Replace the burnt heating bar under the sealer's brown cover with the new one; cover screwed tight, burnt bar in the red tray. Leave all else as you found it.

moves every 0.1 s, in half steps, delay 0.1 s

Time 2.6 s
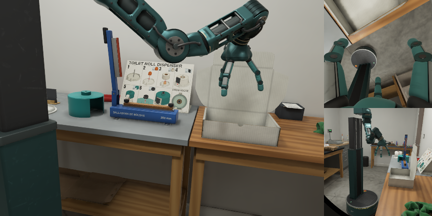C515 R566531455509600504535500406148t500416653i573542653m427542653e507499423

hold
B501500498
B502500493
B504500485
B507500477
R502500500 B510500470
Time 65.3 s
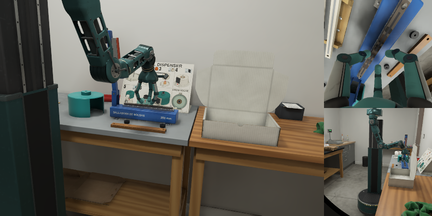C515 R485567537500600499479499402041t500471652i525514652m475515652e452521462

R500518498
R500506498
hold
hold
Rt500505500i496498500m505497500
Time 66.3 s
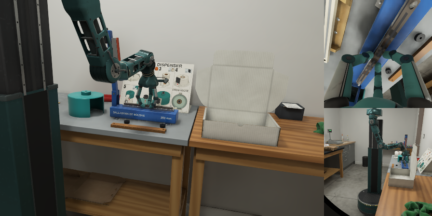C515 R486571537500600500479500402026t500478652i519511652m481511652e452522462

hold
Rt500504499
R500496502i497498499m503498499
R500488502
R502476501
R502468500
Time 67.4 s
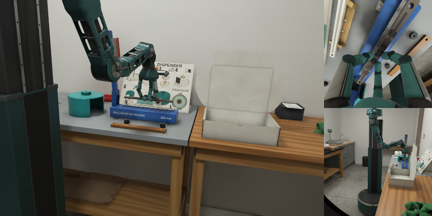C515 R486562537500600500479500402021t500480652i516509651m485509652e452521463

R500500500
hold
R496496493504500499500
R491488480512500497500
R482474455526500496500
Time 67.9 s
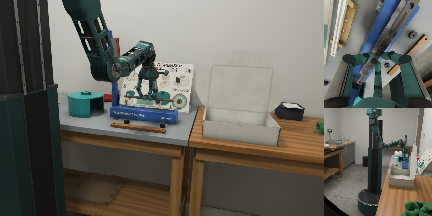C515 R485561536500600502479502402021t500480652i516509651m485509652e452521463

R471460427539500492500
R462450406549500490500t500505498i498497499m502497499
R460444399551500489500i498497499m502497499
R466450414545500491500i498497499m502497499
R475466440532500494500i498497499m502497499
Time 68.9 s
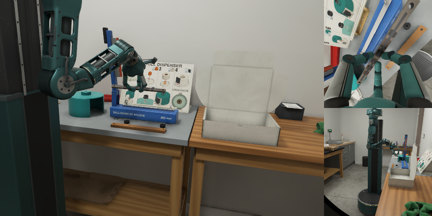C515 R475546512510586549482550416021t500480652i515509651m485509652e427528420

B497500500
B488500498
B476500497
R494498501 B463500495
B452500493
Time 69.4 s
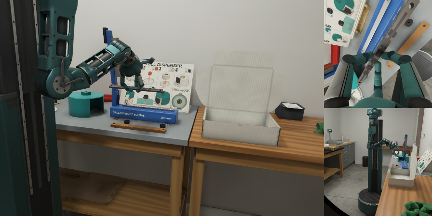C515 R470546513510586549481550416021t500480652i515509651m485509652e422528421

B443501492
B437501491
B433501492
B432500492
B435500492
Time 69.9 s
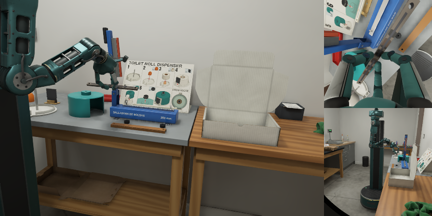C515 R441546518512586549479550416021t500480652i515509651m485509652e393528427

B441500492
B448500492
B459500494
B470500495
B483500497
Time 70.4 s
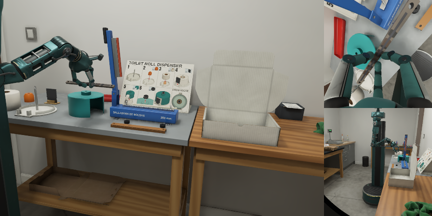C515 R415546523514586548477550417021t500480652i515509651m485509652e364528434

B494500502
B500500512
B501500526
B501500540
R497500503 B500500552
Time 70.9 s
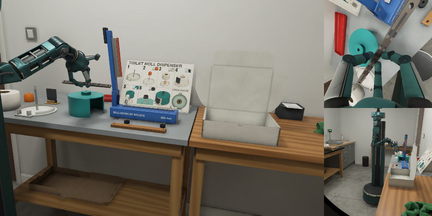C515 R411546526511586549480550416021t500480652i515509651m485509652e361528436

B500500562
B500500570
B500500576
B500500579
B500500578
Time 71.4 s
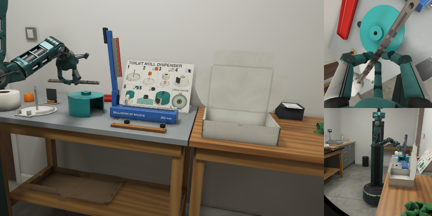C515 R391546539499586550501550414021t500480652i515509651m485509652e364528438

R498498500 B500500575
B500500569
B500500562
B500500551
B500500539
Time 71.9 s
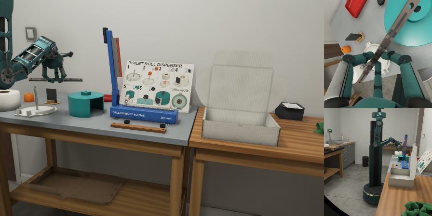C515 R367546546487587548523550416021t500480652i515509651m485509652e367528443

R501500498 B500500525
B500500512
R502500500
hold
hold
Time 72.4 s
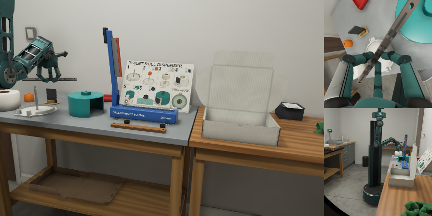C515 R361546547484586548528550418021t500480652i515509651m485509652e367528444

hold
hold
R508500515500502500500
R517500535498506500500
R532500568496510499500
R543498596493514498500
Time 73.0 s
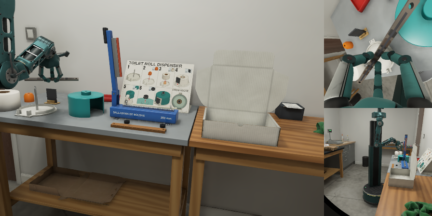C515 R363546550484587547526550417021t500480652i515509651m485509652e368528447

R554498616491518498500
R558500624491518498500
R559498625493518498500
R558498624493520498500
R558498622493520498500
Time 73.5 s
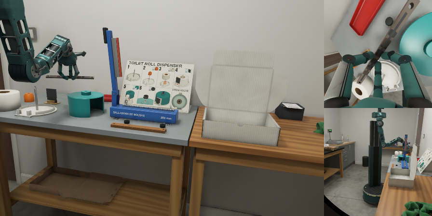C515 R377546579492590543515543411021t500480652i515509651m485509652e373526478

R556500624493518498500
R550502625496514499500
R544504623498510499500
R536506609500506498500
R526506595500504498500
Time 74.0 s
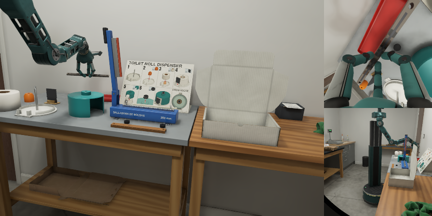C515 R390547611498593538502538407021t500480652i515509652m485509652e379511509

R520506578
R513504559
R507504537
R502502516
hold
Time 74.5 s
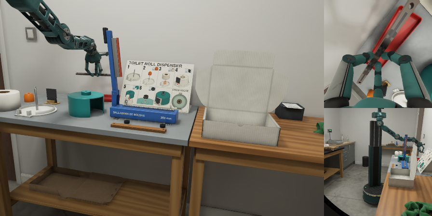C515 R395548630500593537501537407021t500480652i515509652m485509652e383490528

R500500498
hold
R500502500
R500510500e500512500
R500524500e500526500
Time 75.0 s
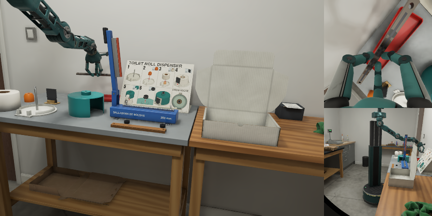C515 R395548630500593537501537407021t500480652i515509651m485509652e383490528

R500538500e500540500
R500546500e500542502
R500552500e500540502
R500552500e501538504
R500546500e500540502
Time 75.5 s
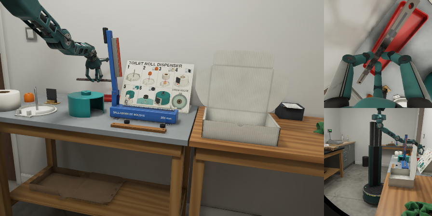C515 R395558630500593537501537407021t500480652i515509651m485509652e383498529

R500542500e500542500
R502542500e500544500
R502542500e500546500
R500544500e500546500
R500542500e500546498
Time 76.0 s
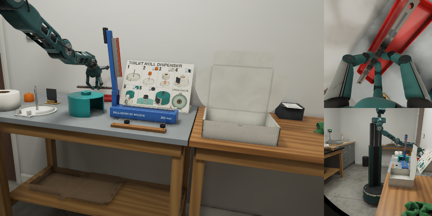C515 R395570630500593537501537407021t500480652i515509651m485509652e383509529

R500544500e500546500
R500544500e500546500
R500544498e500546498
R500538500e500546498
R500526500e499544496
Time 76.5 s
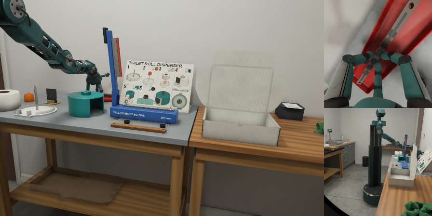C515 R395581630500593537501537407021t500480652i515509651m485509652e383521529

hold
hold
hold
hold
hold
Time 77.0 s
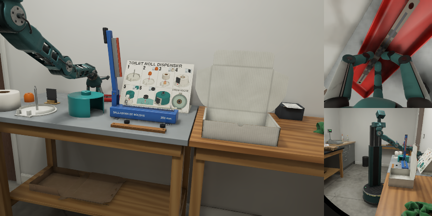C515 R395585630500593537501537407021t500480652i515509651m485509652e383527528

Rt500502499i498499499m502499499
Rt500501500i499500500m501500500
Rt500499500i501500500m499500500
Rt500499500i502501500m498501500
Rt500498500i502501500m498501500
Rt500497500i503502500m497502500
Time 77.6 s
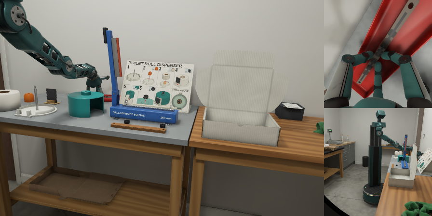C515 R395585630500593537501537407023t500478653i516509652m484509652e383527528

Rt500496499i505503500m495503500
Rt500497500m495503501
Rt500498500i504502501
R500500498m497502501
R500492498m496502501e500494498
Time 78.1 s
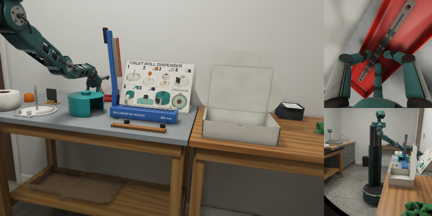C515 R395585630500593537501537407033t500474652i521512652m480512652e383527528

R500480500e500480500
R500462502e500466500
R500450500m500500499e500464498
R500448498m501500500e499462496
R500456498e500458498
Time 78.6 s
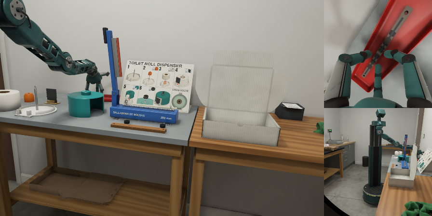C515 R395578630500593537501537407037t500473653i523513652m476514653e383521528

R500458500e500456500
R500458500e500458500
R500458500e500458500
R500462498e500458500
R500458500e500458500
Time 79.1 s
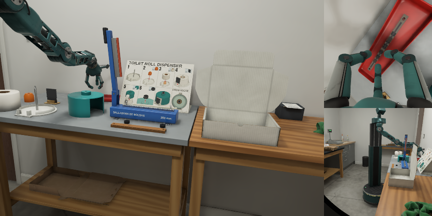C515 R395566630500593537501537407037t500473653i523513652m477513653e383511528

R500460500e500460500
R500466500e500458500
R500480500e500462502
Re500478502
hold
